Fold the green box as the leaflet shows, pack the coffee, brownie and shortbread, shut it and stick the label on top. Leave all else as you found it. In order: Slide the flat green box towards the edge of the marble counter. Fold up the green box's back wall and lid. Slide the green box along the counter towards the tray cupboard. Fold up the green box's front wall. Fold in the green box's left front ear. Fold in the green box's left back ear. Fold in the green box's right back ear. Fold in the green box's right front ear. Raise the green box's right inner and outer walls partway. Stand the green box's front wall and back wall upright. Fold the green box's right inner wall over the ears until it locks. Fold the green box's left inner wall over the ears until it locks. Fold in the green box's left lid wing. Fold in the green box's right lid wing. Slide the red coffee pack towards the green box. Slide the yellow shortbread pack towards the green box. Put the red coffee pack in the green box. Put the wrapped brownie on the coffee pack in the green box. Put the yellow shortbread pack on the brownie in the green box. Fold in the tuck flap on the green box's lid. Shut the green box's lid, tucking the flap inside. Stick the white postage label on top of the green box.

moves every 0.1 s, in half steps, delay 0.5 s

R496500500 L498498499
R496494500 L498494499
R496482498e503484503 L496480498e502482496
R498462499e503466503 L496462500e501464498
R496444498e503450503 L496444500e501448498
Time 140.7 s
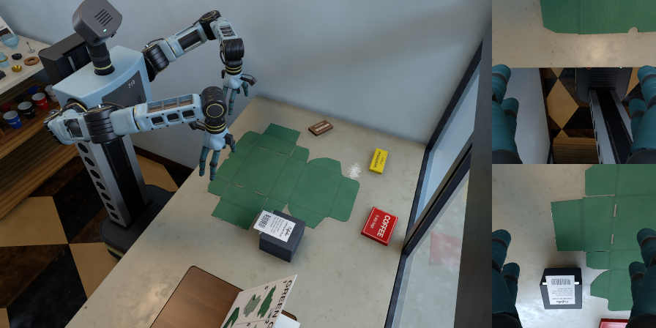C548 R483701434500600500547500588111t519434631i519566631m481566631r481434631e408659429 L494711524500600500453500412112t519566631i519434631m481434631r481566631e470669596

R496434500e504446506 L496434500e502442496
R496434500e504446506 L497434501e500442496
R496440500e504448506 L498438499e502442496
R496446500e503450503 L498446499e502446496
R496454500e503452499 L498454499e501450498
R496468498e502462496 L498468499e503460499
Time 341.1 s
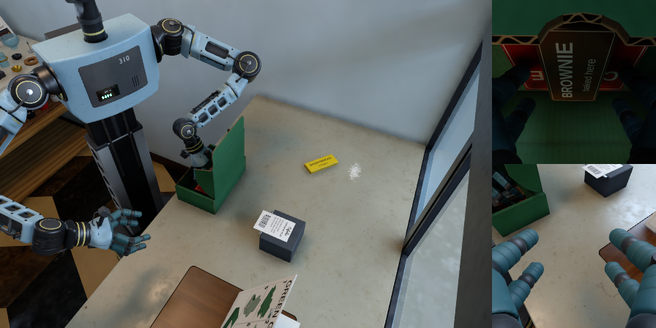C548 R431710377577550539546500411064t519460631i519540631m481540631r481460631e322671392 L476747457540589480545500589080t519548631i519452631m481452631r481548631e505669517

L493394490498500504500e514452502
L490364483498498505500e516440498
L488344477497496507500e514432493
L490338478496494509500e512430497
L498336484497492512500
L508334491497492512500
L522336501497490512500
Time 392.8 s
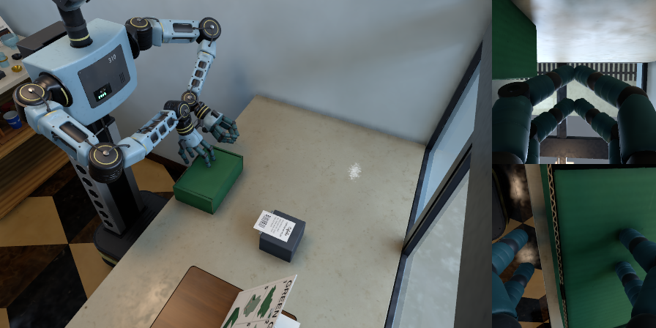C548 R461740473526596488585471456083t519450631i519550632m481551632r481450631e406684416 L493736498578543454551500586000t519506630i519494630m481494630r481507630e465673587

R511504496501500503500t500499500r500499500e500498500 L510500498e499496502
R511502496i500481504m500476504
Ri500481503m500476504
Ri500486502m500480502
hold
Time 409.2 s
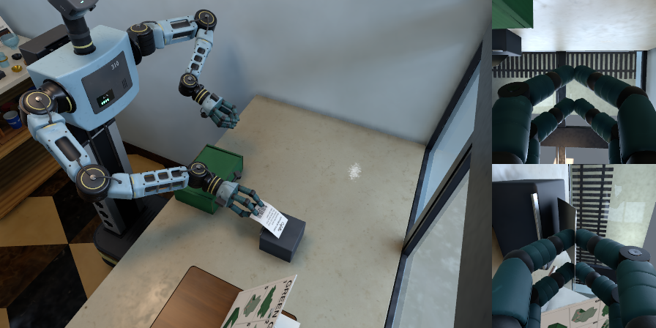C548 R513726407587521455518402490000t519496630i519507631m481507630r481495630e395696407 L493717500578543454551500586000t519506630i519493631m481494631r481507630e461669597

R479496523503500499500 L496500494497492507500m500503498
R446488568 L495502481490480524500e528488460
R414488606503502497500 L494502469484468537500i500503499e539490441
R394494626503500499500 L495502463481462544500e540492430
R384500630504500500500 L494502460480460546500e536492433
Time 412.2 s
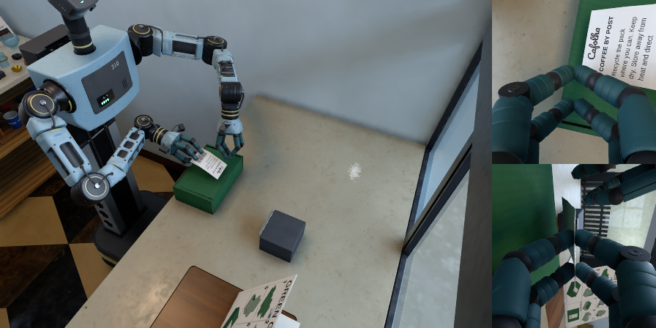C548 R462725462588524459522403489000t519495630i519506630m481507630r481495630e386711413 L490724463496590457403506523000t519506630i519493631m481494630r481507630e473678561

L488532493i500503498
R499500502501500503500 L493526501
L497518503
L497510501
hold
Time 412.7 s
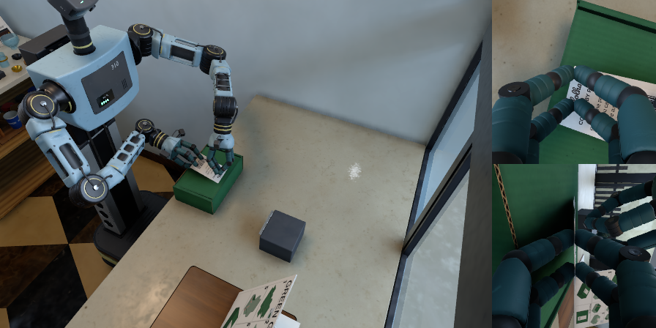C548 R461732462586532460529405487000t519495630i519506630m481507630r481495630e384713414 L482729450491589454402499518000t519506630i519493631m481494630r481507630e472682551

hold
R500498500t500506498i500489494m500488494r500509496 L497508501e500498500
R500496500t500502499i500496498m500496498r500503498 L497510501e500498500
R501494498t500499500i500501500m500501500r500499500
R501494498t500497500i500503500m500503500r500497500
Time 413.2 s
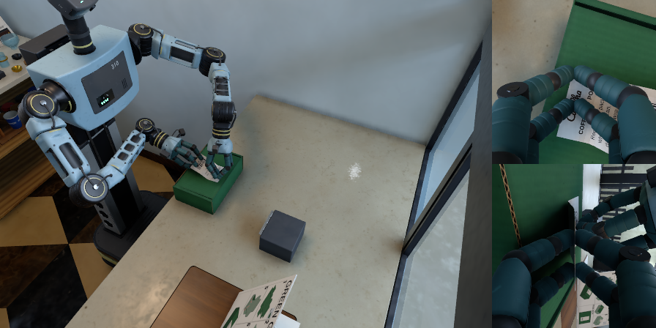C548 R461732462585534461531406486000t519495630i519506630m481507630r481495630e385712413 L481733449492588454402500518000t519506630i519493630m481494629r481507630e471684550

R503494499t500495500i500505500m500505500r500495500
R501492498t500483500i500515500m500515500r500483500
R497492501t500481500r500480500
R492494503t500482500r500482500
R486498507t500489500i500504500m500504500r500487500
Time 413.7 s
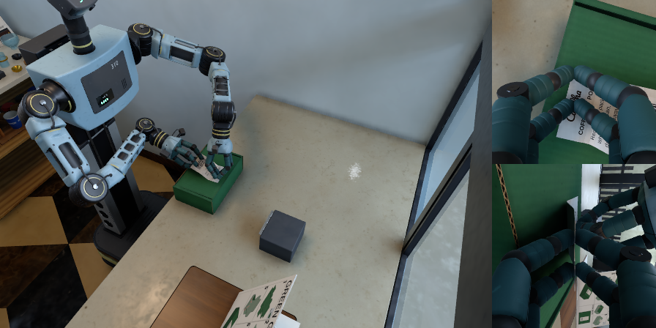C548 R461732462585534461531406486000t519494630i519508630m481508631r481494630e385712413 L481733449492588454402500518000t519506630i519493630m481494629r481507630e472684550

R478502510t500494500i500499500m500499500r500495500
R468502514t500504500i500493499m500493499r500507499 L499510502
R459502519t500510499i500487497m500487497r500515497 Lm500502500
R455498522t500512497i500485495m500485495r500518495
R458494521t500507498i500491497m500491497r500512496
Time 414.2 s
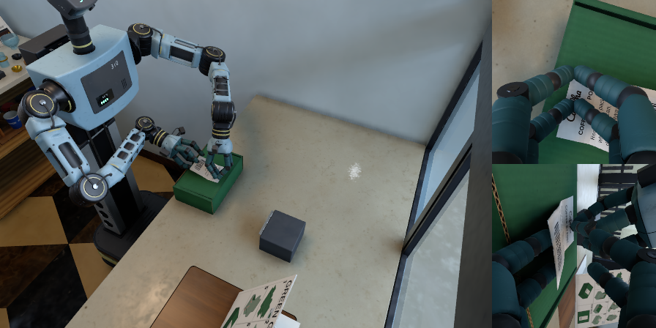C548 R461730462585534460530406486031t519474630i519522631m481522631r481475630e385712413 L481733449492588454402500518000t519506630i519493630m481494629r481507630e472684550

Rt500505499i500496499m500496499r500508498
R486498507t500500501i500502502m500501502r500499501
Ri500503503m500503503r500496503
Rt500499501i500503502m500503502r500495502 Lr500497499
Ri500503502m500503502r500497502
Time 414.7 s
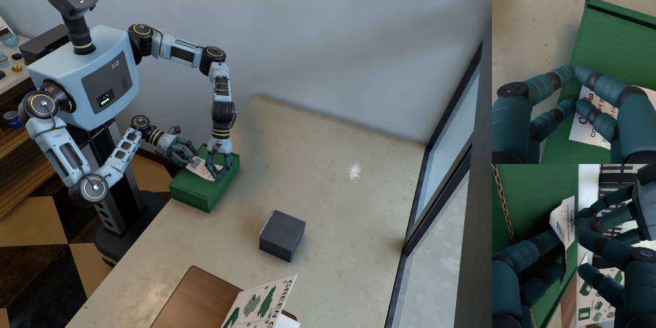C548 R456730464586533460530406486011t519482629i519509627m481510627r481484629e384713414 L481733450491589454402499517000t519506630i519493630m481495629r481508629e472684550

L500510500
Ri500502501m500502501 Lm500501500
Li500504499
R502500501t500499501m500502500
Ri500501500
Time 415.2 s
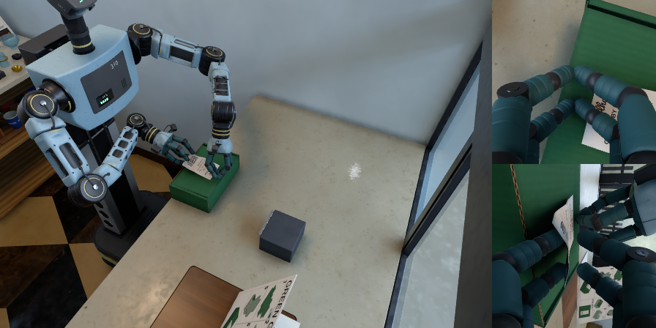C548 R453730466585534461531406486011t519483630i519511629m481510629r481485630e383714415 L481733449492588454402500518000t519506630i519493630m481495629r481508630e472684550

Rr500499500
Ri500501500 Lr500497499
Lm500501500
Lm500500499
Lm500499500
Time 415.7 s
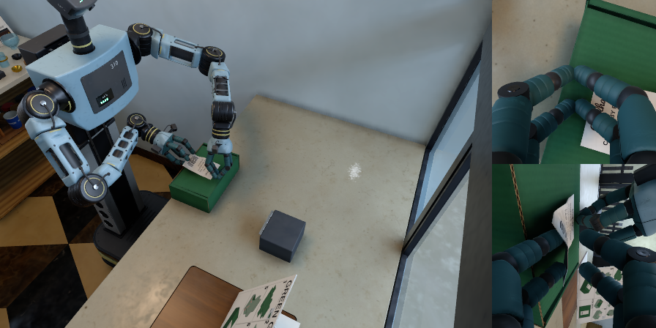C548 R453730466585534461531406486013t519483631i519513630m481513630r481484631e383714415 L481733449492588454402500518000t519506630i519493631m481495629r481508629e472684550

R495500502 Lm500500501
R484500506i500501500 Lm500500501r500498500
R481500509e501502503
R484500506e504502502
hold
hold
